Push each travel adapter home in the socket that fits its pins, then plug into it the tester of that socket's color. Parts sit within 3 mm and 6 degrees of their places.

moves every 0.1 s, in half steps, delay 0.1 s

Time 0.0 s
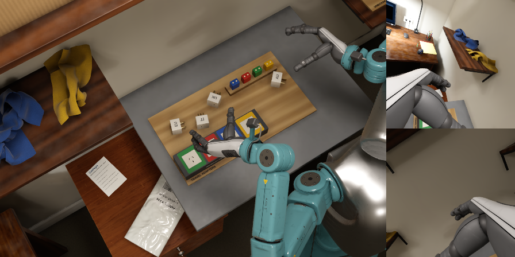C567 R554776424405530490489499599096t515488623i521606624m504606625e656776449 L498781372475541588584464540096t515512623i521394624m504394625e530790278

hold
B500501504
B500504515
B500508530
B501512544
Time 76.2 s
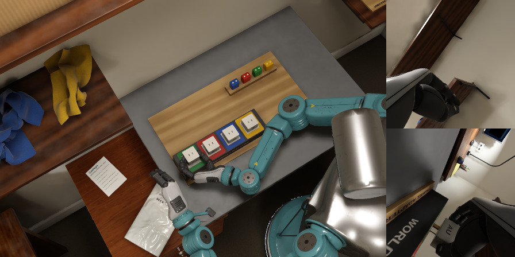C567 R480873380450525583414498448038t515519624i521572626m504573625e565855411 L457821349440537571514592464000t514459623i522450625m504450625e514825239

R500508500
R500516500
R500520500498500502500
R500522500
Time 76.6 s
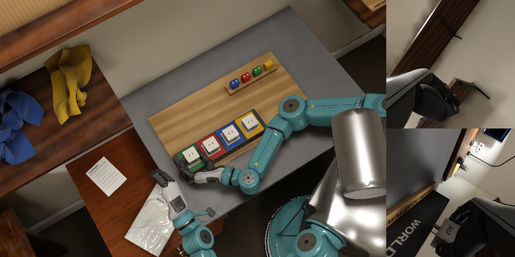C567 R480874379450525583414498448038t515519624i520572626m503573625e566856411 L457821349440537571514592464000t514459623i522450625m504450625e514825239

hold
R500512500498500498500
hold
hold
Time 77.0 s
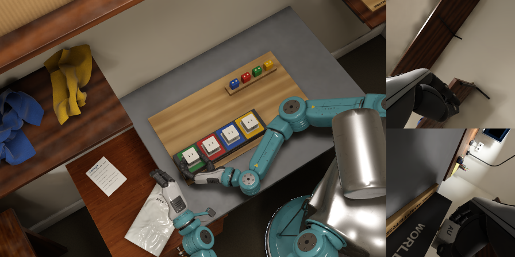C567 R480876379449525582415497448038t512520624i520572626m503573625e566856411 L457821349440537571514592464000t514459623i522450625m504450625e514825239

R500504502t505520496i500487497m501493498
R500498502t502507499i500496499m500497499
Rt500499500i500501500m500501500
Rt499499500i500501500m500501500
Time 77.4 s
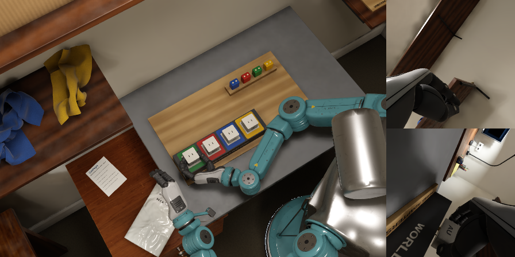C567 R480875379449526582415497448040t513519624i520573626m503574625e566856411 L457821349440537571514592464000t514459623i522450625m504450625e514825239

Rt499498500i500502500m500502500
R500496500498500498500t499498500i500502500m500502500
R498480502488500490500t500495500i500506500m500506500
R498462502476502482500t501495500i500506500
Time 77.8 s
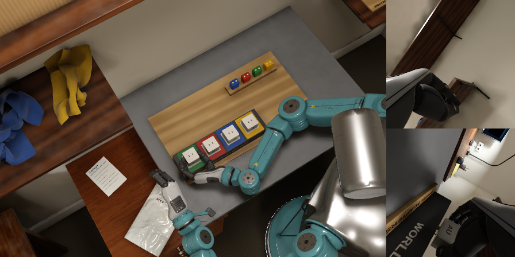C567 R480874380450530581414498448047t512515624i520577626m503577625e566855412 L457821349440537571514592464000t514459623i522450625m504450625e514825239

R498450502470502479500t502497500i501504500e486460513
R498448500469502477500t502499500m501501500e482446515
R496460503469502477500e482446515
R496478503469502477500e488456514
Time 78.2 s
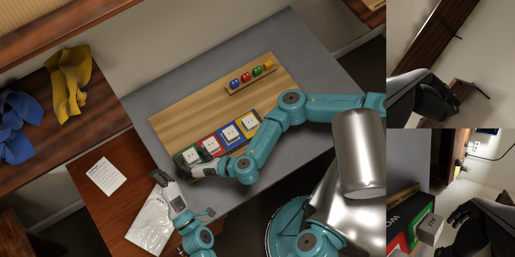C567 R479865380458554573414501450053t514513624i521581626m504581625e563846414 L457821349440537571514592464000t514459623i522450625m504450625e514825239

R497490505469502477500e492462514
R499494504469502477500e495466515
R501496506469502477500e497468519
R506498511469502477500e500470522
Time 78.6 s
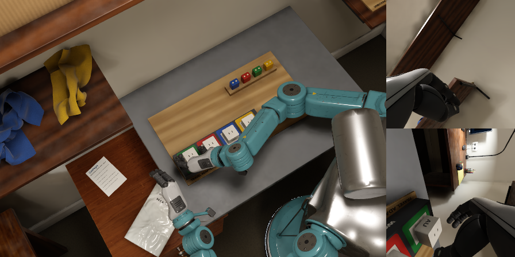C567 R480865380470575559413504451053t515513624i521581626m504581625e561839418 L457821349440537571514592464000t514459623i522450625m504450625e514825239

R514496520469502477500e506472533
R521498529469502477500e512476543
R522500531470502479500e514480544
R521504527472502479500e515484538
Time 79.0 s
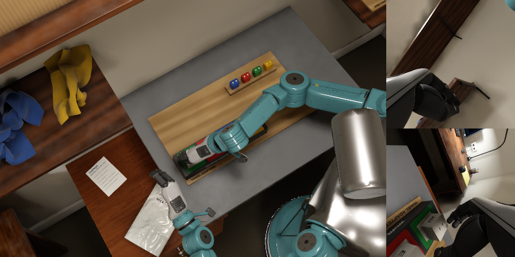C567 R484865384484590541413507450053t515513624i521581626m504581625e563834426 L457821349440537571514592464000t514459623i522450625m504450625e514825239

R513510516481500485500e511490525
R505516505e506494513
R502520502e503498508
R504524501e503500508
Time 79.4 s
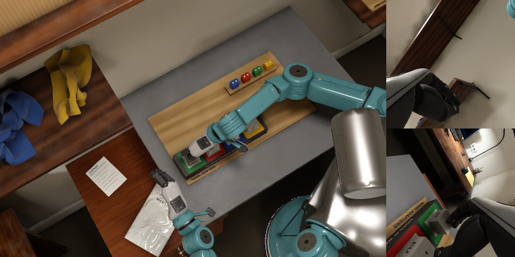C567 R486867386489594533414508450053t515513624i521580625m504581625e565832429 L457821349440537571514592464000t514459623i522450625m504450625e514825239

R505532503
R505538505i501502500
R507542507i502502500
R509542506
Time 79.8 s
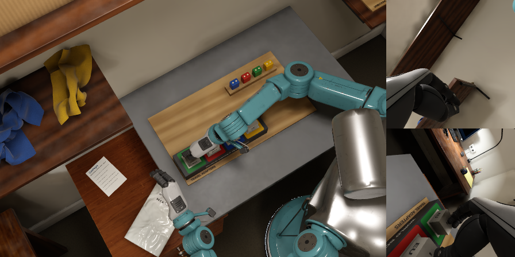C567 R486869386487594532414505449054t515512624i519581624m504581625e566833431 L457821349440537571514592464000t514459623i522450625m504450625e514825239

R507542507
R503536506i503500502
R499506504i505499502
R494476501
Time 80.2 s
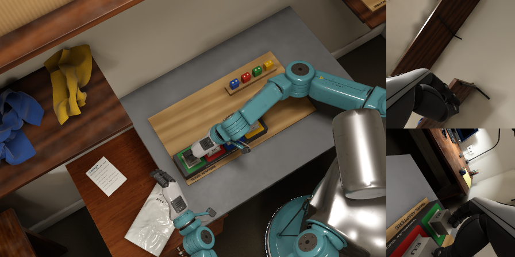C567 R487869386486594532414505450054t515512624i519582625m504581625e566833431 L457821349440537571514592464000t514459623i522450625m504450625e514825239

R492474499
Ri501499500
Ri499500500
Ri498500500
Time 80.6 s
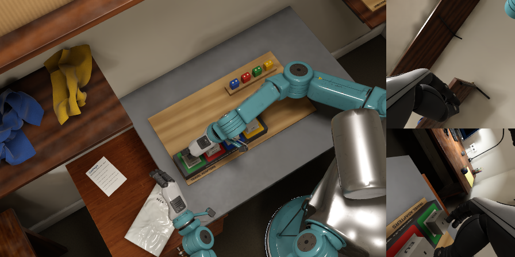C567 R486865386490594533414508450054t515512624i523581626m504581625e564830429 L457821349440537571514592464000t514459623i522450625m504450625e514825239

R500500500
R502488502500502500500
R503468504498506502500
R506460513493514505500
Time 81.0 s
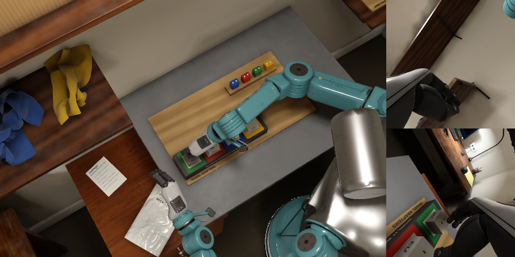C567 R486862386490594533413508451054t515512624i521581626m504581625e564829429 L457821349440537571514592464000t514459623i522450625m504450625e514825239

R514466524487524506500
R523476538483532509500
R529482548483534509500e531504549
R535486557483534509500
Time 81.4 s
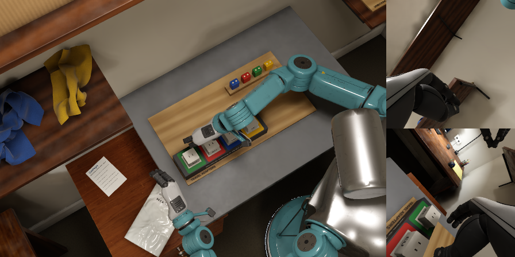C567 R490857393490596525405498470054t515512624i521581626m504581625e569829437 L457821349440537571514592464000t514459623i522450625m504450625e514825239

R540488564483534509500
R545494571482534511500
R551496578482534511500
R554500584483534509500
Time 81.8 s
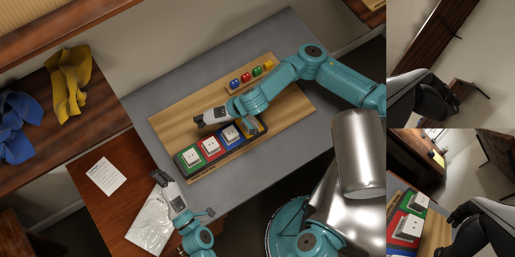C567 R499855407487598515401488495054t515512624i521581626m504581625e580833450 L457821349440537571514592464000t514459623i522450625m504450625e514825239

R556502587483534507500
R559506589483534509500e581516552
R559508591483536509500
R559510591483534509500
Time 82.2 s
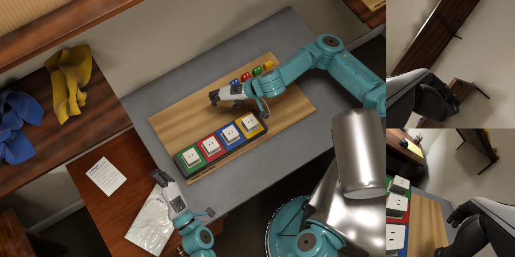C567 R511856425483598507404482521054t515512624i521581626m504581625e597837461 L457821349440537571514592464000t514459623i522450625m504450625e514825239

R559512591483534509500 Lt502497499i499502499
R559514591483534509500 Lt502497499
R558514587483534509500 Lt501498500
R556516583483534509500e590502516
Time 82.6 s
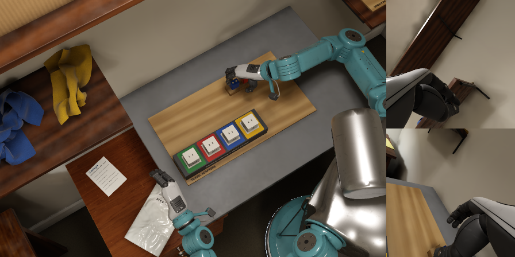C567 R524858444477597499414480546054t515512624i521581626m504581625e617841467 L457821349440537571514592464000t514458623i521450625m504450625e514825239

R553518580483534509500e587498511
R550520572483534509500e578498506 Lt501498499
R545522567483536509500e567500502
R537522558482536511500e559500499
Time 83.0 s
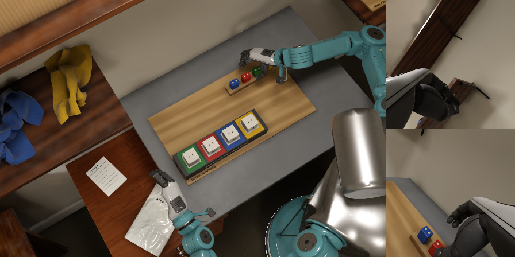C567 R534862459469595494430481569054t515512624i521581626m504581625e633841468 L457821349440537571514592464000t514459623i521450625m504450625e514825239

R533522549482534511500
R527524538483532509500 Li500502500
R519526527485530509500
R511522516491522506500
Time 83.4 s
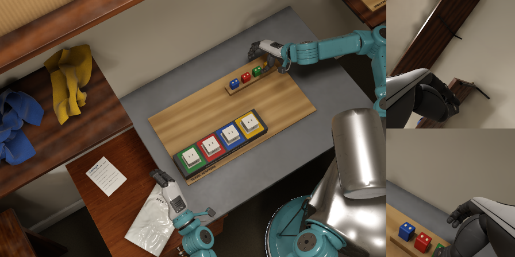C567 R539867468460591491449486585054t515512624i521581626m504581625e641841468 L457821349440537571514592464000t514459623i522450626m504450625e514825239

R505510507496512503500
hold
hold
hold
R499522496t501505500i500495500m500495500
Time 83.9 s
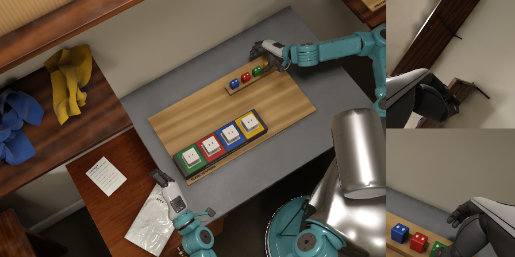C567 R540868469458591491454487588054t515512624i521581626m504581625e642842468 L457821349440537571514592464000t514459623i522450626m504450625e514825239

R501544494
R501552496t500505500i500494500m500495500
R500548498498500500500t500504500i500496500m500496500
R500538500t500502500i500497500m500499500
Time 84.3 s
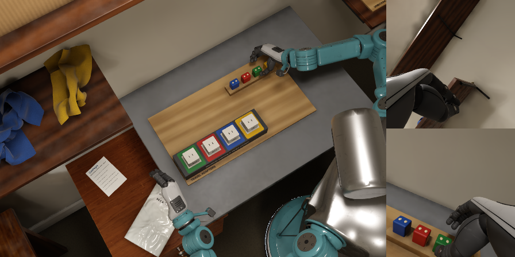C567 R540876468459591491454487588044t515517624i521575626m504576625e643845466 L457821349440537571514592464000t514459623i522450626m504450625e514825239

R500528500t501511498i500492498m500496499
R500514500t500501500i500498500m500499500
Ri500501500
Rt499497501
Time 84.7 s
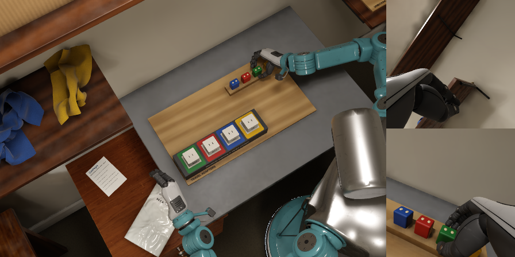C567 R540881468458590491454488588034t516523624i521570625m504573625e643847466 L457821349440537571514592464000t514459623i522450626m504450625e514825239

hold
hold
Rt500506500i500495500m500495500
hold
Rt500506500i500494500m500495500
